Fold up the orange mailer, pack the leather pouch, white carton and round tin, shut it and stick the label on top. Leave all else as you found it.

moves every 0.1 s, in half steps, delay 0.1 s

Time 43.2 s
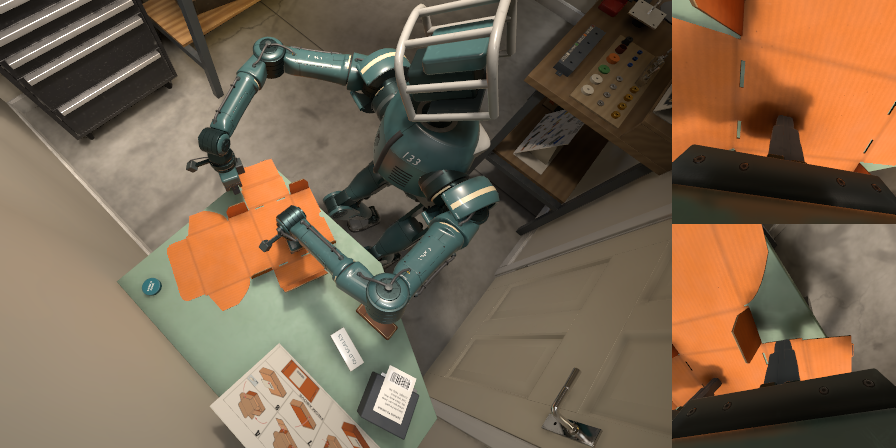C570 R440736361507599485459517590000e465679436 L484747323496600506459493591000e538669270

R517510608515500505500
R519516607515500505500
R519524597515500505500
R520536582513500505500
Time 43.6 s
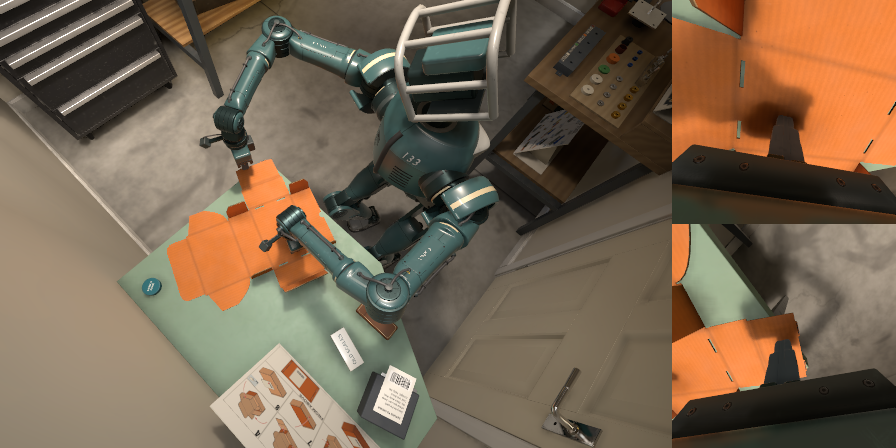C570 R445739387501600496459504591000e472678458 L484747323496600506459493591000e538670270

R517544553510500502500
R509548523
R502538500
R499520496
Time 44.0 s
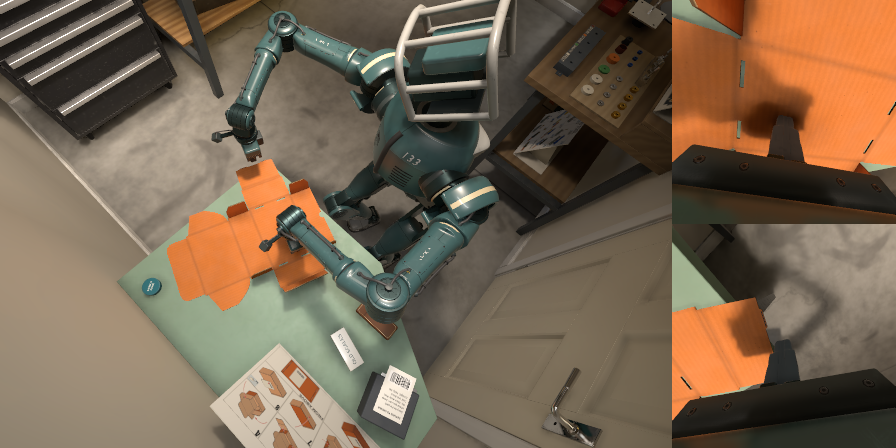C570 R448747393500600500459500591000e474680463 L484747323496600506459493591000e538670270

R498506498
hold
hold
R497500485 L502528500
R496498472500498500500
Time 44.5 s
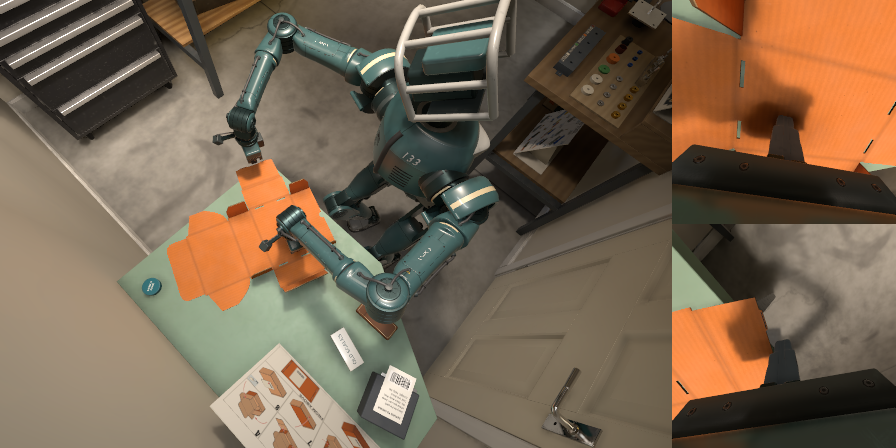C570 R448748393500600500459500591000e473681463 L484747323496600506459493591000e538670270

R497498477495498497500
R497496487485498493500
R501488488476500490500
R501482488472500488500 L502528502
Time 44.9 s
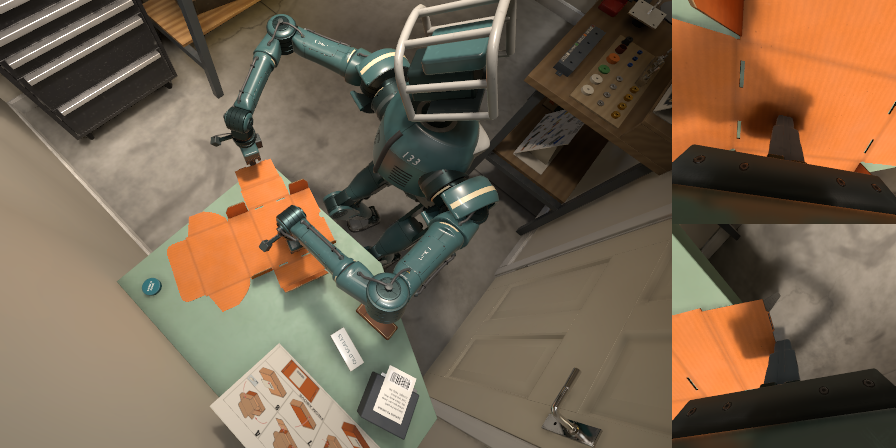C570 R447746391504600493458508590000e474682463 L484747323496600506459493591000e538670270

R503476486470500487500
R504472484469500485500e516498530
R507468479467500484500
R508468473467500484500
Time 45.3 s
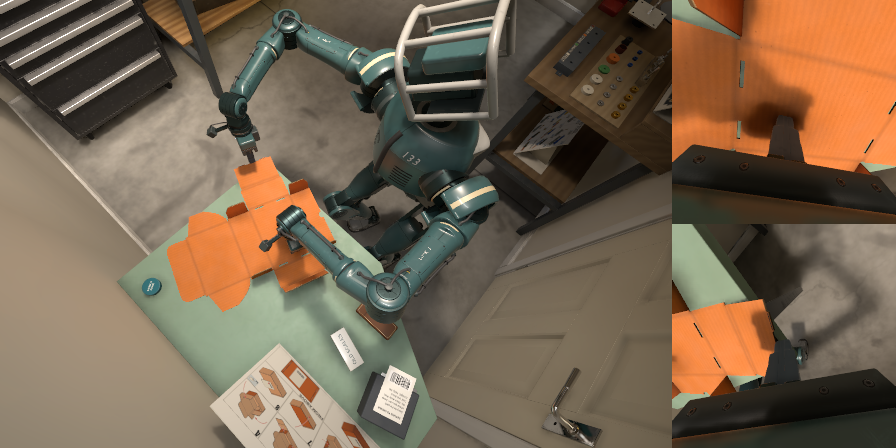C570 R448741389512596475460528587000e476682468 L484747323496600506459493591000e538670270

R512470466468500487500
R515472458472500488500
R519478453480500489500
R521488453487500493500
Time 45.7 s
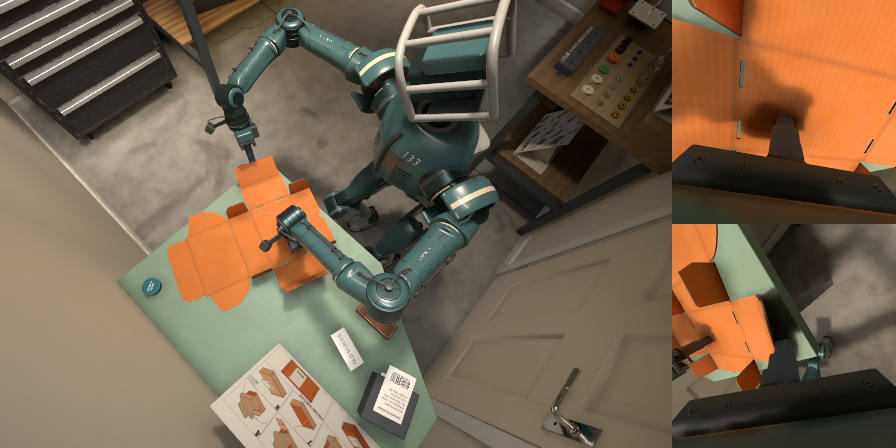C570 R450735383520588456463548579000e478683471 L484747323496600506459493591000e538670270

R517504459
R513520468502500500500
R507536479515500507500
R502548492528500512500
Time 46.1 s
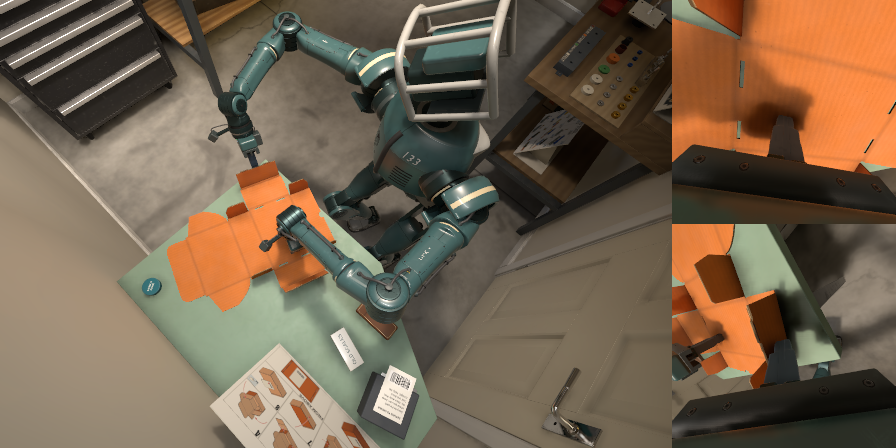C570 R454736376521587455463550579000e477684468 L484747323496600506459493591000e538670270

R497548503533500516500e478486460
R495544505535500516500
R495534503535500516500
R496526499535500516500
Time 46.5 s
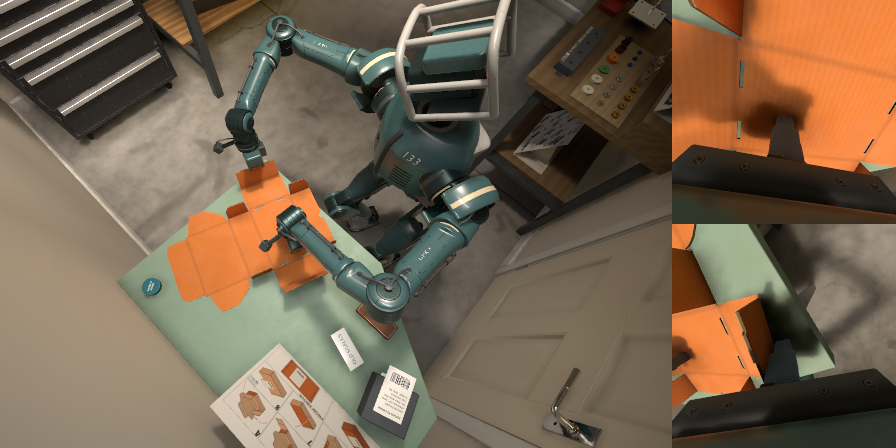C570 R454744376511597476459526588000e473682461 L484747323496600506459493591000e538669270

R500516492535500516500
R504508484529500515500
R505502485509500504500
R503498488487500493500
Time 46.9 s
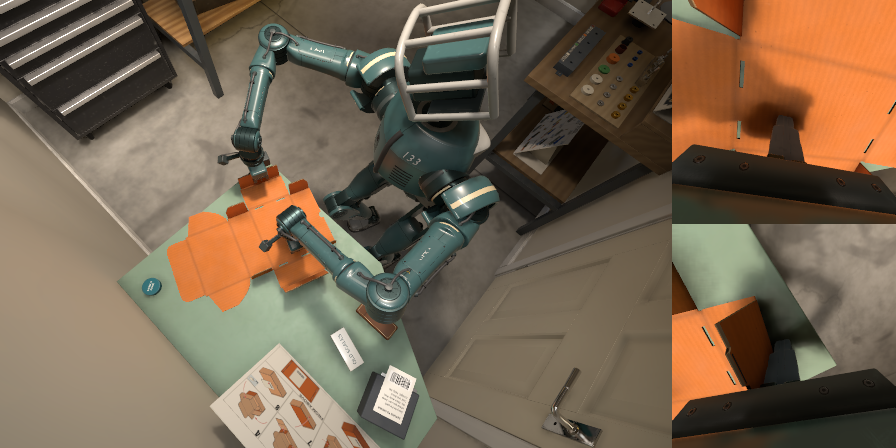C570 R454747375500600498458502591000e468680449 L484747323496600506459493591000e538669270

R502492492472500486500
R501486494471500485500
R501478494478500489500
R502470492485500493500
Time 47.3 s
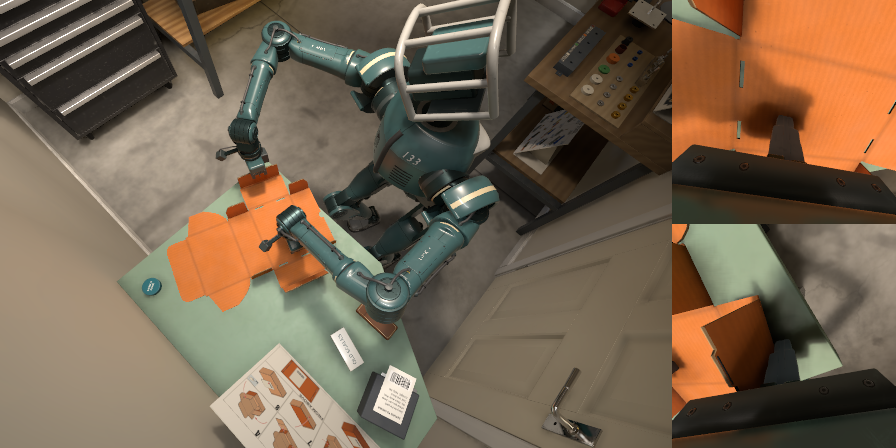C570 R455744373509598481459521589000e470681454 L484747323496600506459493591000e538669270

R506462483
R510456472498500500500e494480482
R522458449e487474464
R525468442
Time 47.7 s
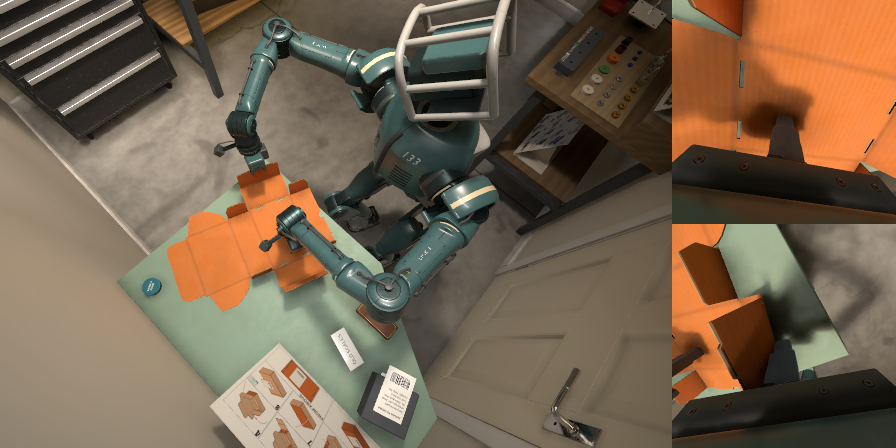C570 R457736370510597477459525588000e470679455 L484747323496600506459493591000e538669270

R507486479502500500500
R480496534504500501500
R461490573507500504500
R465482582511500505500 L502528500500500498500
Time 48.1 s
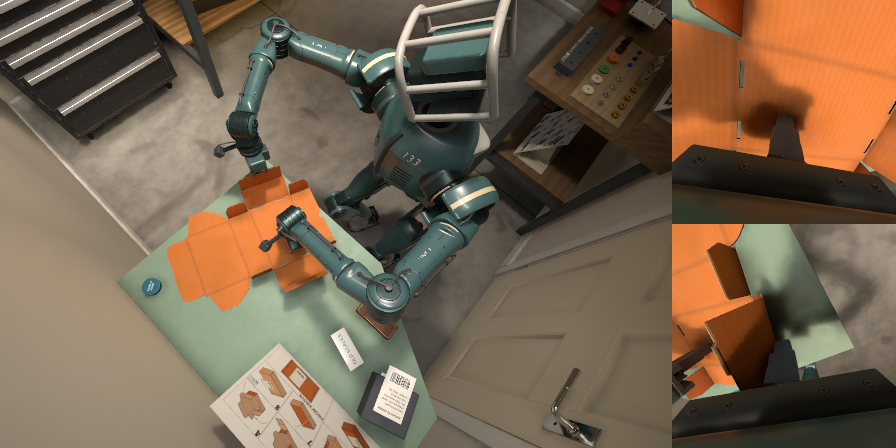C570 R457732369510597479459523588000e469677452 L484747323496600506459493591000e538670270

R509480572513500505500
R557484556513500505500e523482544
R584494537513500505500
R589504524513500505500
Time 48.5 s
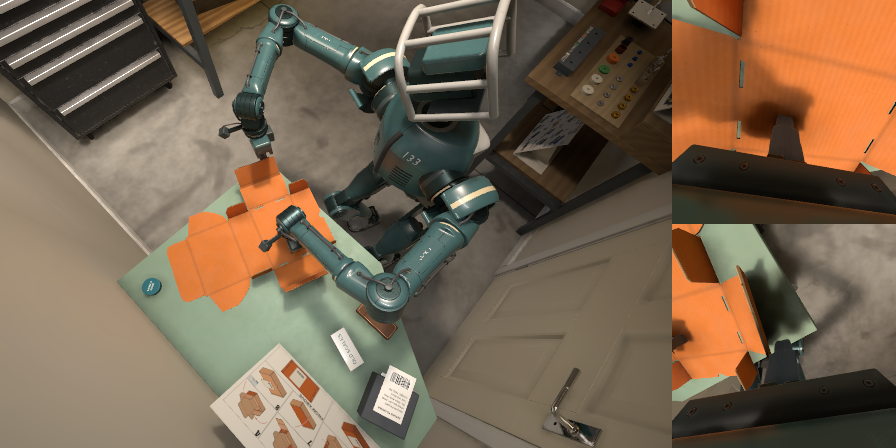C570 R462728383505599487458514590000e474675463 L484747323496600506459493591000e538670270

R590518508513500505500
R595526497511500505500
R595532488510500502500
R587532485508500502500e478492452
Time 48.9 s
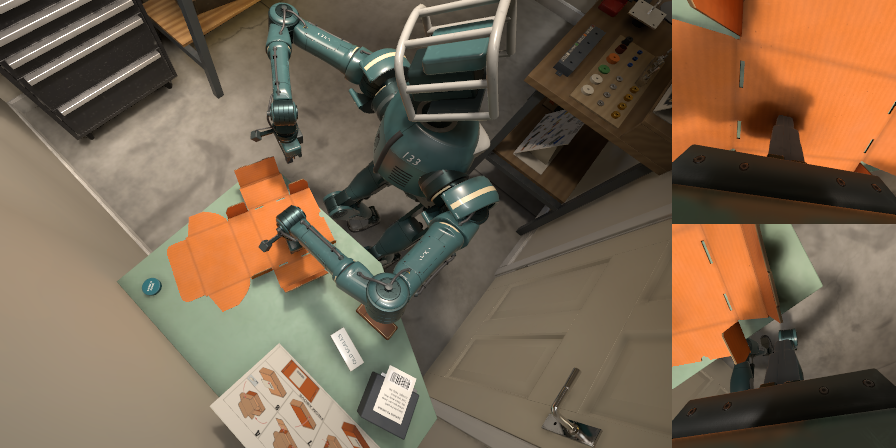C570 R481731385501600496458504590000e474674463 L484747323496600506459493591000e538670270

R573530475506500501500e476496435
R553528463504500501500e475498427
R536528451e477508421
R522524446
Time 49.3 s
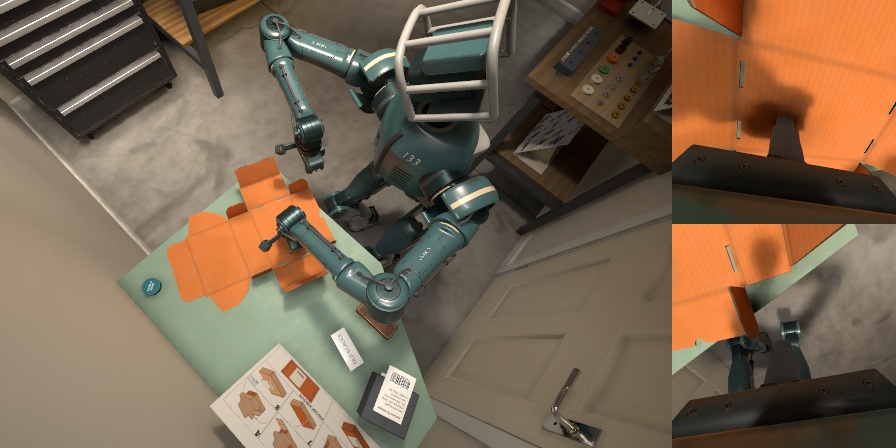C570 R496738379499600500457499590000e469673450 L484747323496600506459493591000e538670270

R511516461
hold
hold
hold
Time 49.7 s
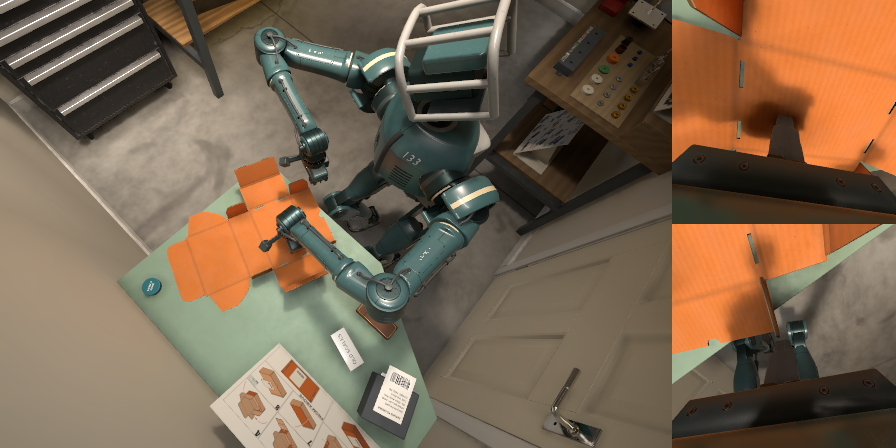C570 R498740373500600500458500591000e466674440 L484747323496600506459493591000e538669270

hold
hold
R496500501 L502534502
R491500502 L502538502
R486502499
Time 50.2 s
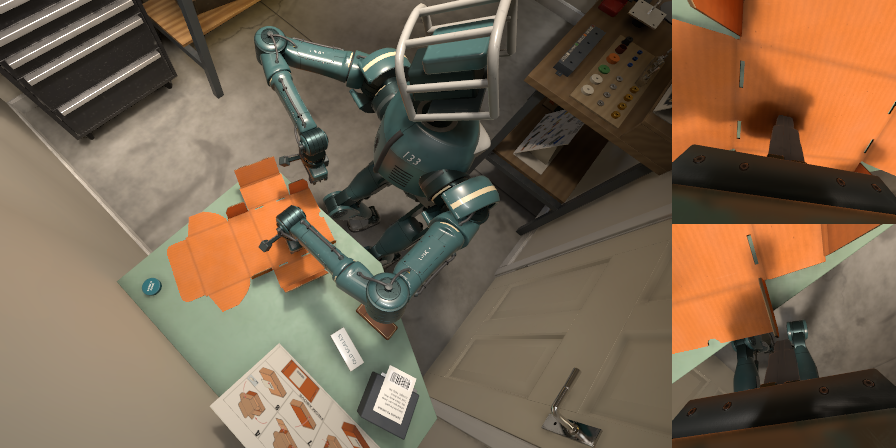C570 R498740373500600500457500590000e466674440 L484747323496600506459493591000e538669270

R481502494
R479494491
R479484491
R477478491
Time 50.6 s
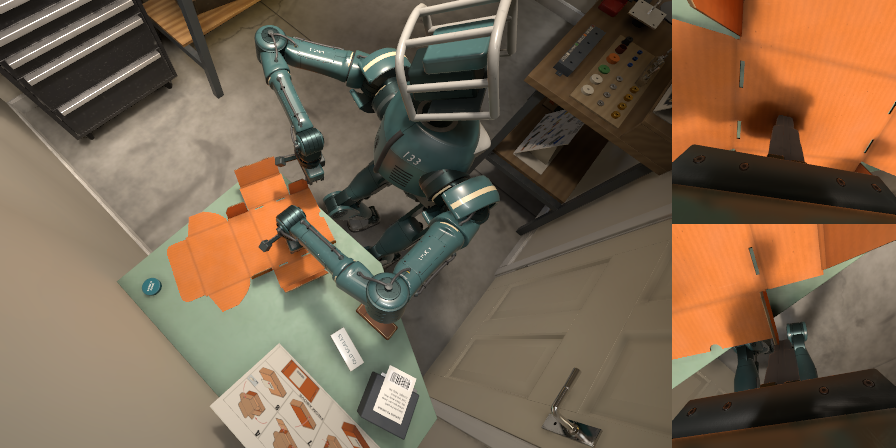C570 R495738372500600500457500590000e467674441 L484747323496600506459493591000e537670270

R474478488
R468476487
R461474481500500502500
R456476478 L504540501
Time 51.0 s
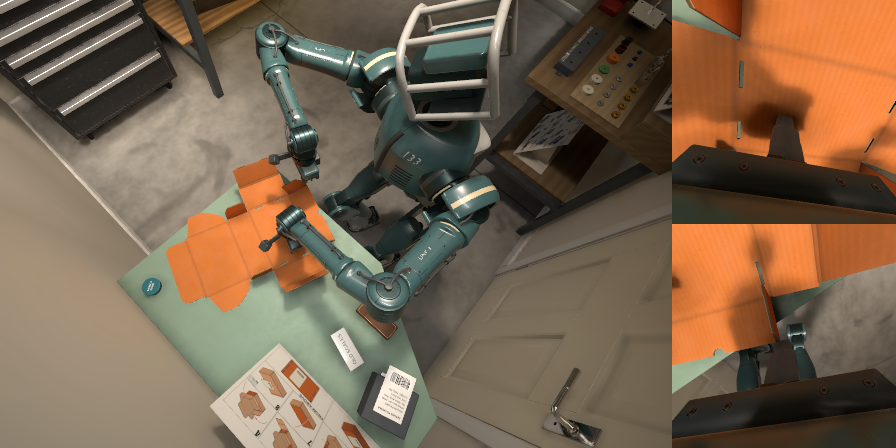C570 R491733371501600501457500590000e467672441 L484747323496600506459493591000e537670270

R451480473
R445488469
R442498466
R445508469
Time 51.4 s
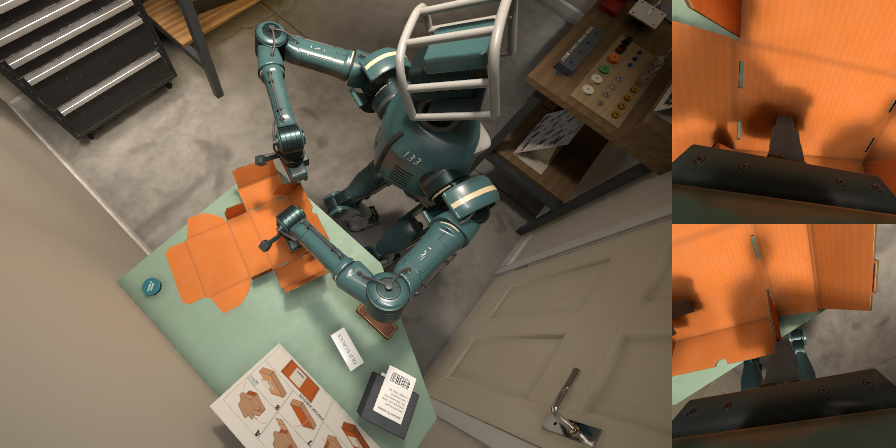C570 R482728366500600501457500590000e467670439 L484747323496600506459493591000e537670270

R451516473e498500481
R463518481
R474518486 L504538501500502500500
R485514493 L504538501504500509500
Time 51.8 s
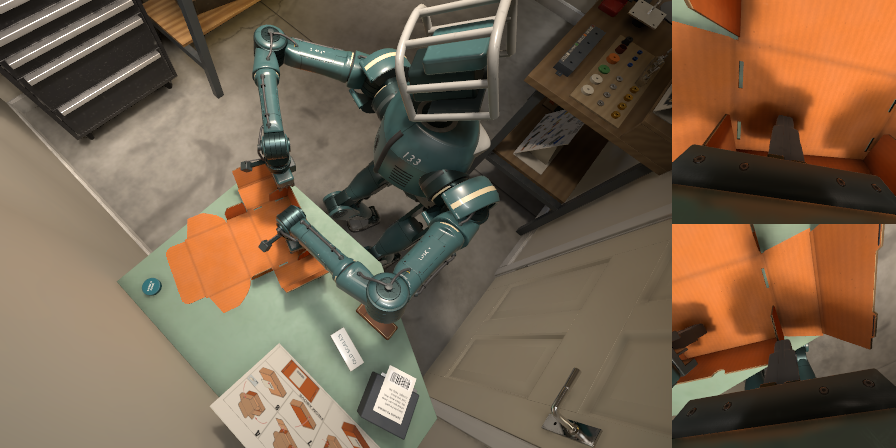C570 R474729361499600500457500590000e466670436 L484747323496600506459493591000e537670270

L504538501510498519500
L504536499513496523500e529514472
L504536499513494523500
L504536499511494523500
